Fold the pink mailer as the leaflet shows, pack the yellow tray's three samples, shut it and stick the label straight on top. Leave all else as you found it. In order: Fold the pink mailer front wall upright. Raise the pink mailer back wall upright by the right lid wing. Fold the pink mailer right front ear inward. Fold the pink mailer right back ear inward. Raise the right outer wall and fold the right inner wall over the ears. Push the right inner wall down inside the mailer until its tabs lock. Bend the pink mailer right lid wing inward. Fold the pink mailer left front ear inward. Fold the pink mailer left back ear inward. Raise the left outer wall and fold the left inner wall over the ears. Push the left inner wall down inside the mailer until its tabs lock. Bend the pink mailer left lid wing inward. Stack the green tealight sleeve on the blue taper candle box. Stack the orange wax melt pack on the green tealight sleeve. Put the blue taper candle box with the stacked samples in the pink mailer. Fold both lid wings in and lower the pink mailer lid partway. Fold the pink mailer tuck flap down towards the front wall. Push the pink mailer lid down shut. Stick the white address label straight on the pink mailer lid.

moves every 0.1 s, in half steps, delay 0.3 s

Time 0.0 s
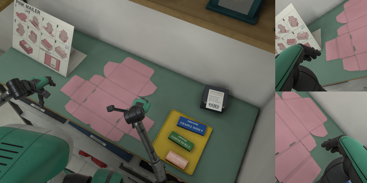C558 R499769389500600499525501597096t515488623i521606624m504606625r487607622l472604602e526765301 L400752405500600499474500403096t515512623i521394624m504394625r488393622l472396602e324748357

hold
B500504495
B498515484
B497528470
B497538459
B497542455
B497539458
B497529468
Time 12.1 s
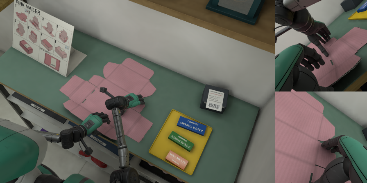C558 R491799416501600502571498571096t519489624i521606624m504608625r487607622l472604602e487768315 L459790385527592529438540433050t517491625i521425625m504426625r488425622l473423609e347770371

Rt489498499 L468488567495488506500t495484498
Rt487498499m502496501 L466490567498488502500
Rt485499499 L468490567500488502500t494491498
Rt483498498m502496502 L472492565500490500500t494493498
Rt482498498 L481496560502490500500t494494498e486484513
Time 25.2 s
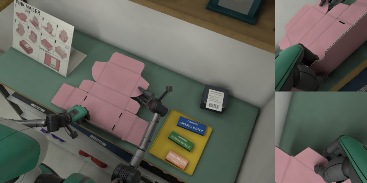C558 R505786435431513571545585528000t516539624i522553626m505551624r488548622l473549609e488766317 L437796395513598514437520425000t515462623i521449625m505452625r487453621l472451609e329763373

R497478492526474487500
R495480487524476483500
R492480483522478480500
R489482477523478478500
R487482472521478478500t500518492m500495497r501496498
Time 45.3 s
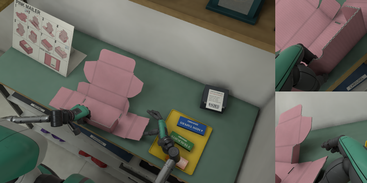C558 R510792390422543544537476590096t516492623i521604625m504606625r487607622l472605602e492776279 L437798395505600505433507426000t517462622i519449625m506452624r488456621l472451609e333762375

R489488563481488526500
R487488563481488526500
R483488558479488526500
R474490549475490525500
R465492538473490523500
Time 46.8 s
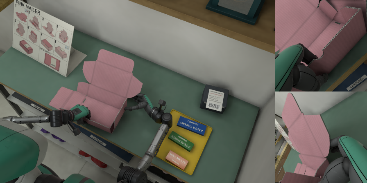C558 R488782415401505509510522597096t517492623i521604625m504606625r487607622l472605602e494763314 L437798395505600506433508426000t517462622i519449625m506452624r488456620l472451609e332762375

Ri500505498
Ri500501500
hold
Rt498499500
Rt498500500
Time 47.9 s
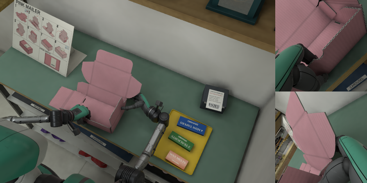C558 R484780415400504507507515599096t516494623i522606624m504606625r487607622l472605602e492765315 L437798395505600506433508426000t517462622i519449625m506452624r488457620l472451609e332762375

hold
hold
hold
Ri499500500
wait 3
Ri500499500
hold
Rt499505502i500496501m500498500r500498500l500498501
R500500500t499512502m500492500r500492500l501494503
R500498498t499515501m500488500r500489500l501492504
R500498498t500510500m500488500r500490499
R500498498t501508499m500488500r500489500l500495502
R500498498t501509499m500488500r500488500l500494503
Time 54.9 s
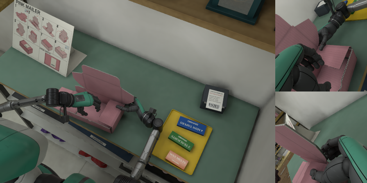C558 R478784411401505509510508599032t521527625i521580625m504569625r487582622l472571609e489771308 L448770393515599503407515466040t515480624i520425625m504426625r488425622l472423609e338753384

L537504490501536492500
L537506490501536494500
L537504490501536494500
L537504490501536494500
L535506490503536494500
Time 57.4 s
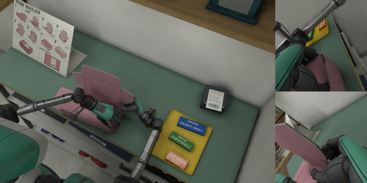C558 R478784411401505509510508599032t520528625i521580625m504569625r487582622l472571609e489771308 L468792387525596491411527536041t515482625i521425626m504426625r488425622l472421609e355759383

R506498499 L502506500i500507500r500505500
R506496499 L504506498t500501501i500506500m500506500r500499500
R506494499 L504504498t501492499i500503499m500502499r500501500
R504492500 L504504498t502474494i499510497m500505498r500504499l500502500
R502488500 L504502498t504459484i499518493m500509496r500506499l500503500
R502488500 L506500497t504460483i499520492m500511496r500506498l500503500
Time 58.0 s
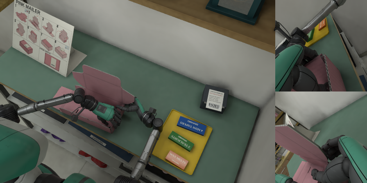C558 R478783411401505509510508599031t518528625i521580625m504569625r487582622l472571609e489771307 L469792387525596491411527536035t515482624i521432626m504431626r488428622l472422609e356759382

R500490498t500492500i500493500m500504500r500491500l500504500 Li499524491m501515496r500506499l500503500
R500490498t500491500i500495500m500506500r500493500l500505500 L502498498t503474488l500503500
R500492498 Lt503477489i499520493m500511497l500503500
Rm500502500l500502500 Lt504474487i499521492m500512496r500503500l500503500
Lt504472486i500522491m500512496
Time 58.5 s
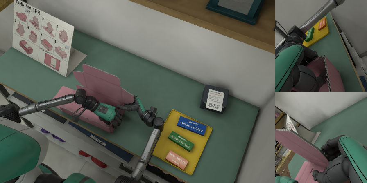C558 R479780411401505509510508599036t515523624i521575625m504573625r487576622l472575609e489771307 L470793386524596490410526536004t516460620i521442623m505440623r488436620l473426609e357759382

Lt504470485i499522490m501513495r500503500l500503500
R500498498 L500500500t503469484i497522490m501514495r500503499
L502502500t504468483i498523489m501514494r500504499l500502500
Ll500502500
L502504500
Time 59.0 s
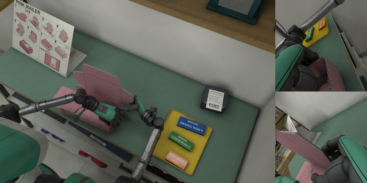C558 R479780411401505509510508599040t515520624i521575625m504575625r487575622l472576609e490771307 L470792386524596490410526536003t516461622i522444624m504442624r488438621l473430609e357759382

hold
Lt504467482r501503499l500502500
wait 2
Ll500502500
hold
R498498498
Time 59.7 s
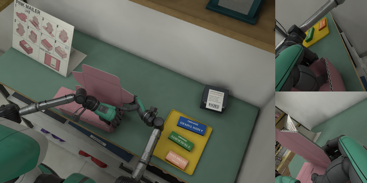C558 R479780411401505509510508599040t515520624i521575625m504575625r487575622l472576609e490771306 L471792386524596490410526536003t515462622i520444624m505443625r488440620l473435609e358759382

Lr500503499l500502500
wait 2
R500504502 Lt503470485i500519491m500510495l500502500
R498508504 Lt501477490i500515494m500508496
R497510506 Lt500484494i500511496m499506497r500502499
R498512504 Lt499491497i500508497m499504498r500501500
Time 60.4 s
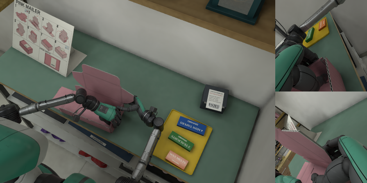C558 R478780411401505509510508599040t515520624i521575625m504575625r487575622l472576609e490771306 L471792386524596490410526536003t515462622i520444624m505443625r488440620l473436609e358759382

R500512502 L500504500t499494499i500506498m500503499
R500512500 Lt498495499i500504498m501504498r500501500
R502512500 Lt498496499i500504499l500501500
R502514500 Lt499497499m500503499
R500514500t497500500
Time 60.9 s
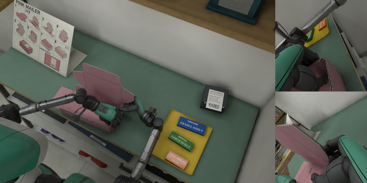C558 R478782411401505509510508599040t516519624i521575625m504575625r487575622l472576609e489771307 L471792386524596490410526536005t515464623i521444625m504443625r488440621l473437609e358759382

R500516500500498500500t495500500 Lt499498499i499503499r500500499
R500518500t492500499 Lr500499500
R500520500t490500499 Lm500502499
Rt487501499 Lt499498500r500498501
Rt485501500 Lr500499501
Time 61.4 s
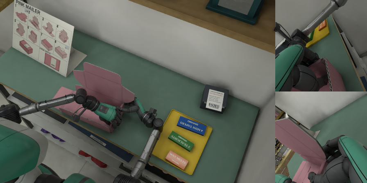C558 R478785411400505508509508599041t523519625i521575625m504575625r487575622l472576609e489771309 L471792386525596490410526536007t515465623i521444625m504443625r488440620l473437609e358759382

Rt484501500 Li500502499
Rt482501499 Lt500497499i500503499
Rt480502499 Lt500498500
Rt478502498 Lt500499500i500501500m500501500
Rt477503498 L498502502t500501500i500499500m500499500r500499500l500499500
Rt476503497 Lt500502500i500499500r500498500l500498500
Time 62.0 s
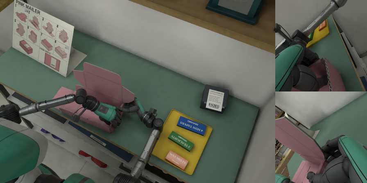C558 R478785412400505508509508599041t524518625i521575625m504575625r487575622l472576609e489771309 L471792386525596490410526536007t515465623i521444625m504443625r488438622l472437609e358759382

Rt475503497 Lt500502500i500498500m500498500r500497500l500498500
Rt475503496 Lt500503500i500498500m500498500r500497500l500497500
Rt475504496 Lt500506500i500492500m500493500r500494500l500495500
Lt500512500i500487500m500488500r500490500l500490500
Rt475504496 Lt500516501i500483500m500484500r500488500l500487500
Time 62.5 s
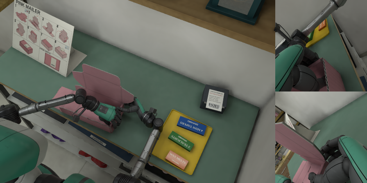C558 R478785412400505508509509599041t521518625i521575625m504575625r487575622l472576609e489771309 L471792386525596490410526536011t515467624i521442625m504441625r488436622l472435610e357759382

Lt500518500i500482500m500482500r500486500l501487500
Lt500515500i500485500m500485500r500486500l500487500
Rt475503496 Lt500508500r500492500
Rt475503496
Rt474503496
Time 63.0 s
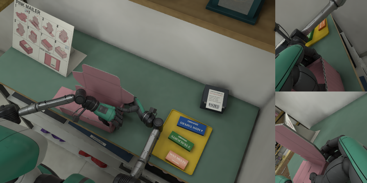C558 R478784412400505508509509599040t519519624i521575625m504575625r487575622l472576609e489771309 L470792386525596490410526536052t515487624i521420625m504419625r488419622l473418610e357759382

Ll500499499
L504500502
L504494502l500497499
Rt475503496 L502470502
L502448504l499496499
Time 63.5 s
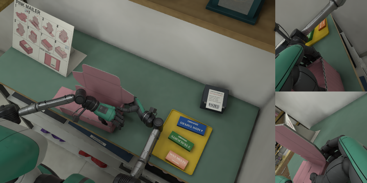C558 R478784412400505508509509599040t518519624i521575625m504575625r487575622l472576609e489771309 L470792386525596490410526536064t514493624i521414625m504414625r487414622l473413610e357759382

L499438508500500502500
L492440513500500504500l500499500
R500524498 L476456533501496510500l500501500
L460478552502494516500
L453508561504492521500
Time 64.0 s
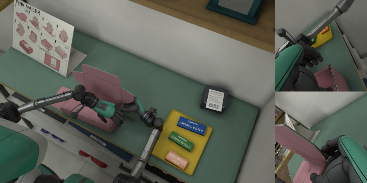C558 R478784412400505508509509599040t517519624i521575625m504575625r487575622l472576609e489770309 L470781387524597491410526536064t514493624i521414625m504414625r487414622l472410609e358755386

L453534557503492523500
L461560546504494521500
L470572535502494518500
L479566522502496514500
L488552513501498508500
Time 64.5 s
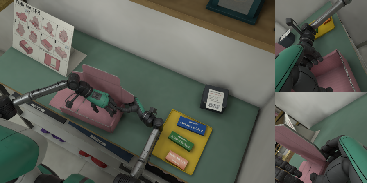C558 R478784412400505508509509599040t517519624i521575625m504575625r487575622l472576609e489770309 L459780398510599494406512531064t514493624i521414625m504414625r487414622l472411609e354750389

L497540508
L502534504498500502500
L502530502
L502528500
L502520502e500500500
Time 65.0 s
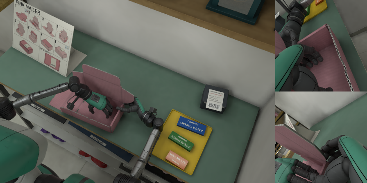C558 R478784412400505508509509599040t517519624i521575625m504575625r487575622l472576609e489771309 L454795403501600496404502529064t514493624i521414625m504414625r487414622l472411609e353753387

Rt476502496
Lt501498500
hold
R500522500t476498496i500502500m500502500r500503500l500503500 L500520502496500500500m501499501
R500512500t475491496i500508500m500508500r500508500l500509500 L500522504492500501500
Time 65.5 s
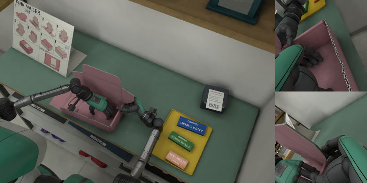C558 R478784411400505508509509599039t517520624i521575625m504575625r487575622l472576609e489770309 L454798403500600496404501529065t515494624i521414625m504414625r487414622l472411609e354753387

R502498498t475483496i500513500m500513500r500513500l501511500 L500524504485500504500t501497501
R506490497t477480495i500512500m500512500r500511500 L500526504483500504500
R515486494t482478495 L498528504481500504500t500496501
R544488481t488478495 L498530502481498506500
R572488472502502500500t492480495 L498532500483498506500t499496501m499498502
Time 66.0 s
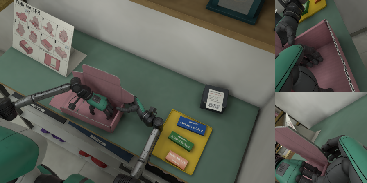C558 R478782412400505508509509599050t511517624i521582625m504583625r487583622l472585609e489771309 L454798403499600491404502528065t515495624i521414625m505415625r487414622l472411609e355753387

R576470470503504494500t497484497l500501500
R555444478507506491500t514503503 L496534500494500503500m498499501r500499500
R528424483508508487500t518510505l500501500 Lt500498500i500501500m498499501
R510418483508510487500t513511503l500502499 Lt500492500i500504501m498501501
R499438474507506491500t507506501 L494534497t500486499i500507500m499503500
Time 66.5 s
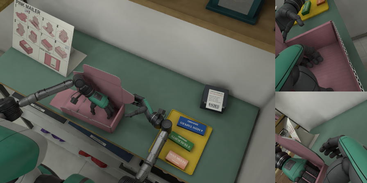C558 R491775406401508511511507599083t497492620i521589625m504590625r487589622l473589609e495769304 L455798404497598480404502528065t515494625i521414625m505415625r488415621l472411609e359752387

R496468461504502496500e510508449 Lt500483499i500508500m499504500
R491492455l500499501e504512444 Lt500486499i500503499m499504500
R485500454e496514445 Lt500489500i500499500m499503501
R477504457500500502500l500499500e488516448 L496534498496500502500t500492500i500496500m499502501
R468506462i501497501m501497500l500501500e483514452 Lt500494500i500496500
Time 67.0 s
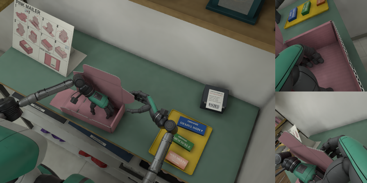C558 R491760398403516517517500599071t515504624i521590625m504590625r487589622l473591608e498771291 L455798404496598480404502528060t515493624i521422625m505413624r488414621l472411609e359752387

R459506473i501495501 Lt500495500i500496500
R451506486i500494501m501495500 Lt500496500m499501501
R449504504i500494500
R452502517m500499500 Lt500496500i500499500
R461498526i500496500m499501500 Lt500496501
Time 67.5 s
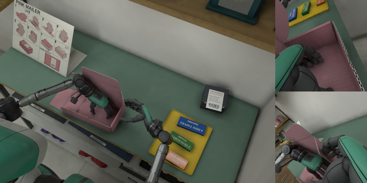C558 R483760388403515518518500598072t515504624i521592625m504590626r487589622l473591608e494774280 L455798404497598479404503528063t515494624i521417625m505414624r488414621l472411609e359752387

R471498529 Lt500497501i500499500
R479498528
R486500520i500501500
R512502483i500502500
R541504442i500503500 Lm499499501
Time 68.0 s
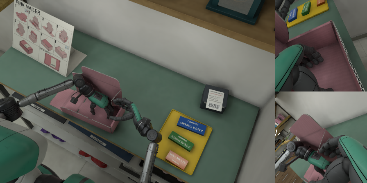C558 R472760392403515517517500598068t515504624i521585626m504589626r487589622l473591608e492776283 L455798404497598479404503528064t515494624i521415625m505415624r488415621l472411609e360752387

R561504428i500503500
R568502437i500503500
R574502452i500501500
R573504462
R549502479
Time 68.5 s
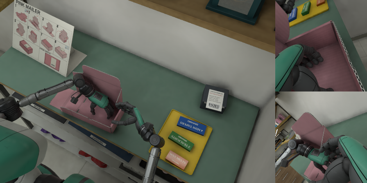C558 R478760384403515518518500598069t515504624i521588626m504589626r487589622l473591608e493775275 L455798404497598480404503528064t515494624i521415625m505415624r488415621l472411609e360752387

R519502494
hold
hold
hold
hold
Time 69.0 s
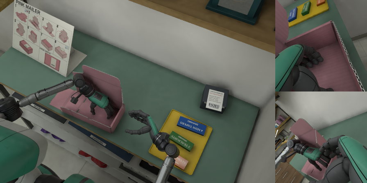C558 R491760375403515517517500598070t515504624i521589626m504589626r487589622l473591608e496773271 L455798404497598479404503528064t515494624i521415625m505415624r488415621l472411609e360752387

R503504506
R505506509
hold
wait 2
R483508508496502485500t500505501i500498500m500497500r500497500l500496501 L492514497510502499500t500492500i500506500m499504501r500508500l500510500
R466514512491504471500t500511501i500492500m500491500r500492500l500490501 L491494495525502495500t501477498i500513499m499508500
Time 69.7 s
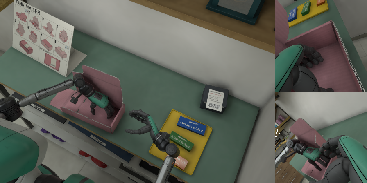C558 R491760375403515517517500599070t515504624i521589626m504589626r487589622l473591608e496773272 L455798404497598479404503528064t515494624i521415625m505415624r488415621l472411609e360752387

R456514511488506464500t500513500i500489500m500488500r500489500l500488500 L489468493527502491500t502462492i499521497m499514499r500507500
R455514509488506464500i500489500m500488500r500488500l500490500 L487440492523502493500t504456485i499525495m500517497r500504500l500503500
R455514509490506465500t500509500i500489500m500494500r500493500l500497500 L483420490515502496500t503468487i500521495m500516497
R465512508493504471500t500502500i500494500m500495500r500494500l500496500 L485428492504500498500t498524507i501489503m500498502
R481508504496502483500t500503500i500496500 L490462497t497532510r500501500
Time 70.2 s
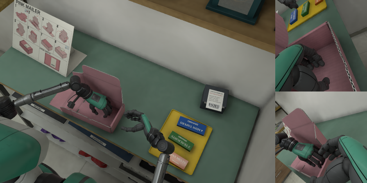C558 R485764378408535518520503598049t515515625i521580626m504579626r487580622l473579609e498771269 L453794403500600495405502530020t517464620i520433623m504425624r488423621l473421609e353752388

R496504502i500498500m500499500
Rt500506499i500496499m500498499
Rt500502500i500500499m500499500
Ri500501500 L500498500i500499500
R496500500500500498500 L498494498
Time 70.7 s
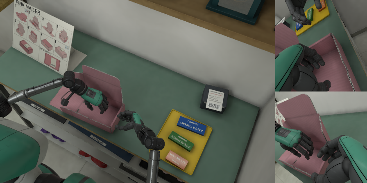C558 R479766379416551518523503597034t515522624i521570625m504572625r487572622l473574609e501768267 L451782402501600499405502530038t515480624i521427625m504426625r488425621l473423609e349748389

R494500499498500496500 L496486498
R484504500495502487500 L486474498498494500500
R469508505493504477500 L474460501492488497500
R463510508493504471500 L463464506486480496500
R465510510493504471500 L454478513482474496500
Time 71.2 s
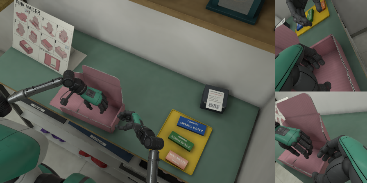C558 R478767379418554518523504597034t515523624i521571625m504571626r487572622l473574609e502767267 L450779402501600499404502528040t515481624i521426625m504426625r488425621l473423609e348748390

R471508509493502473500 L452490515480472496500
R475506507495502475500 L452494517481470494500
R475504505497502477500 L452494515479470494500
R475504505496502479500 L452494515478470495500
R475504507496502479500 L452494515478470495500
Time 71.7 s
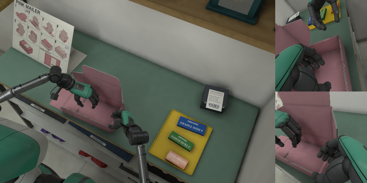C558 R470770381435574516527503596034t515523624i521571625m504571626r487572622l473574609e506764271 L439773404508599485401509505040t515481624i521426625m504426625r488425621l473423609e335747387

R477504507496502479500 L452496515481470494500
R477504507494504479500 L452496515481470494500
R475504505494502479500 L452494515480470496500
R475504505496502479500 L452496515478470495500
R477504507496502479500 L452498513479470494500
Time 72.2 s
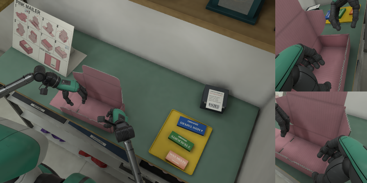C558 R465772382450586514530502595034t515523624i521571625m504571626r487572622l473574609e506764278 L426772408520593470404512476040t515481624i521426625m504426625r488425621l473423609e320746381

R477504507497502477500 L454500511481472494500
R475504507495502477500 L458502511482472496500e454470477
R475506505494502479500 L463504510482474496500
R477506507496502479500 L463508508483474494500
R477506505496502479500 L465510506483474494500
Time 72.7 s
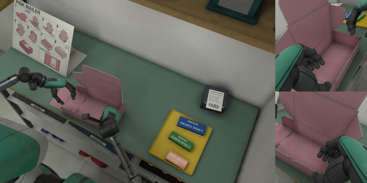C558 R460773384466593512531499595034t515523624i521571625m504571626r487572622l473574609e505765286 L416771411532587462413510451040t515481624i521426625m504426625r488425621l473423609e309743375

R475506505494502479500 L467512506483476494500
R475506507494502479500 L467512506483476494500
R477504507497502477500 L467512506482476496500
R477504507497502477500 L467512504482476496500
R475506505496502479500 L467512504485476494500
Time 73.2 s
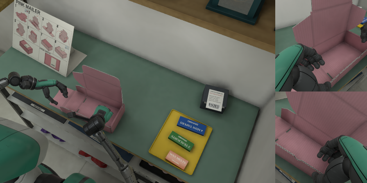C558 R453775386487599508533497594034t515523624i521571625m504571626r487572622l473574609e501766300 L406773413547577457429504429040t515481624i521426625m504426625r488425621l473423609e297733368

R481504504498502486500 L467512504485476494500
R492502501499500494500 L467512504483476494500
R500500500 L477508503488482497500
L490504501
L498500500498498500500
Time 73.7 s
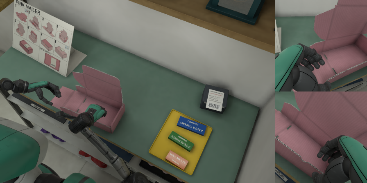C558 R449776387502600505534494594034t515523624i521571625m504571626r487572622l473574609e496766308 L398776414560568458447495415040t515481624i521426625m504426625r488425621l473423609e292722363

hold
L500500500
hold
hold
hold
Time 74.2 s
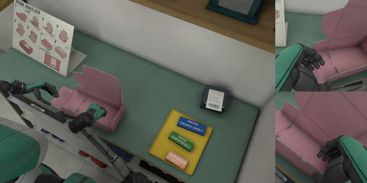C558 R449776387502600505533495594034t515523624i521571625m504571626r487572622l473574609e496766308 L397777414562566459450493414040t515481624i521426625m504426625r488425621l473423609e291720363

R498498496 L500500498
L498500498
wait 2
R504522498t500501500i500499500m500498500r500498500l500499500 L502500498
R508542499500498500500t500505500i500495500m500494500r500494500l500495500 L502502498
R506554497500496500500 L502502498
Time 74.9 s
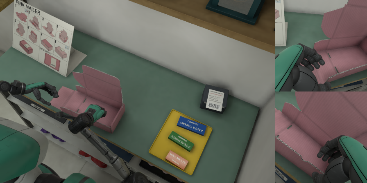C558 R449776386502600505533494594034t515523624i521571625m504571626r487572622l473574609e497766308 L397777414562566459450493414040t515481624i521426625m504426625r488425621l473423609e291720363

R502552498500496500500t500505500i500495500m500494500r500494500l500495500 L500502498
R500552500500494500500t500504500i500495500m500494500r500494500l500495500 L500502498
R500552500500494500500t500504500i500495500m500494500r500494500l500495500 L500502498
R500552500500494500500t500504500i500495500m500494500r500494500l500495500 L502502498
R500548500500494500500t500505500i500495500m500494500r500494500l500495500e506500483 L502502498
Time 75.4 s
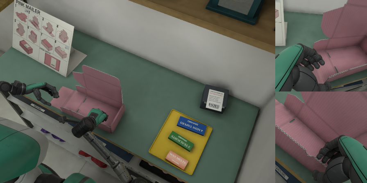C558 R450786386501600505531495595023t515527624i521566625m504565626r487566622l473569609e498768302 L397777414562566459450493414040t515481624i521426625m504426625r488425621l473423609e291720363

R500532498500492500500t500505500i500499500m500494500r500494499l500495500 L502502498
R502512500500488500500t500505500i500501500m500500499r500494499l500495500 L500502498
R500504500500486500500t500505500r500495500l500495500 L500508498
R500502500500488500500t500505500l500495500 L500514498
R500506500500492500500t500505500l500495500 L500524500
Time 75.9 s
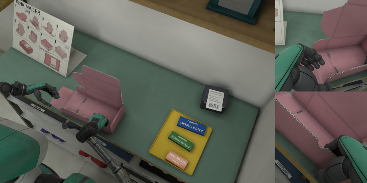C558 R450798386501600505525495597008t515534625i521560626m504556626r487556622l472561609e499768297 L397778413562566459450493414040t515481624i521426625m504426625r488425621l473423609e291721363

R500510500t500501499i500498499r500502500l500499500 L500530500
R498516498t501510496i500493498m501497499r500501500 L500534500
R498520498t502523490i499487496m501493498 L500532502
Rt504533482i499481493m501491496 L500520502
hold
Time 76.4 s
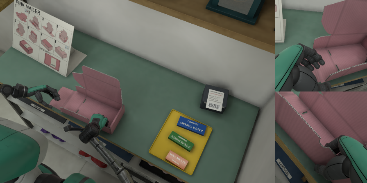C558 R450799386501600506517494598004t515540624i521560625m504557625r487552622l472554609e501767295 L397783413562566459450493414040t515481624i521426625m504426625r488425621l473423609e292725363

Rt504530483
L502500502
hold
L504500500
L523506497
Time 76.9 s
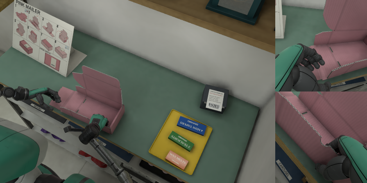C558 R450799386501600507517493598000t516543623i521558625m505553624r487552622l472555609e501767295 L397787413562566459450493414040t515481624i521426625m504426625r488425621l473423609e292727363

L545514491
L555518492
L555516498
L546510519
L538506539500502500500
